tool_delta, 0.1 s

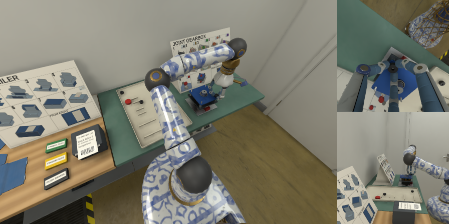R 259 513 502, 0 100 0, -87 0 -50, 18, tips 0 -17 146, 16 5 146, -14 12 146. Base. Camera 612, 0 80 60, 100 0 0

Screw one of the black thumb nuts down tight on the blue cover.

R499500500500500499485t500506497i490502497m504490496 B500500500
